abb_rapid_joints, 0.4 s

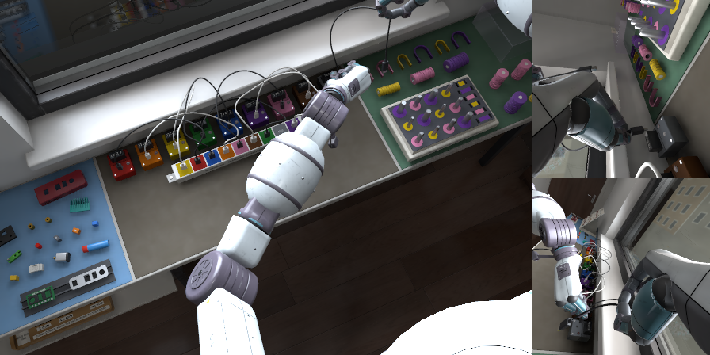R joints 93 56 -92 58 146 -70 -85, 781 -427 297, 8 30 -95, 28 91 31, 0, tips 24 50 134, 28 65 136, 9 56 79. L joints 53 -2 -58 73 20 -34 -39, 776 -320 121, 76 -8 -65, -3 99 -15, 0, tips 22 -46 155, 25 -65 155, 9 -56 80. Torso joints 556. Base. Camera 148 151 1299, 34 -14 -93, -39 -92 0
T_ROB_R: MoveAbsJ [93.3,55.5,-91.7,57.8,146.0,-70.1,-84.9], vmax, fine, tool0;
T_ROB_R: g_MoveTo 0.0;
T_ROB_R: Set_thumb [24.2,49.7,134.3];
T_ROB_R: Set_index [27.7,65.3,136.1];
T_ROB_R: Set_middle [9.0,55.8,78.7];
T_ROB_L: MoveAbsJ [52.6,-1.6,-58.2,72.7,19.6,-34.5,-38.8], vmax, fine, tool0;
T_ROB_L: g_MoveTo 0.0;
T_ROB_L: Set_thumb [22.0,-46.1,154.7];
T_ROB_L: Set_index [25.3,-65.4,155.3];
T_ROB_L: Set_middle [8.9,-55.6,80.3];
Set_torso [556.5];
Set_base [0.0,0.0,0.0];

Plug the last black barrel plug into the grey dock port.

T_ROB_R: MoveAbsJ [87.8,53.0,-83.3,50.8,143.6,-72.7,-86.3], vmax, fine, tool0;
T_ROB_R: Set_thumb [26.1,61.6,127.4];
T_ROB_R: Set_index [29.6,54.3,129.6];
T_ROB_R: Set_middle [9.0,55.3,79.1];
T_ROB_L: MoveAbsJ [53.7,-0.9,-61.8,69.9,19.1,-30.5,-35.4], vmax, fine, tool0;
T_ROB_L: Set_thumb [21.6,-58.9,150.7];
T_ROB_L: Set_index [26.2,-56.6,152.3];
T_ROB_L: Set_middle [8.9,-55.3,81.8];
Set_base [0.0,0.1,0.0];
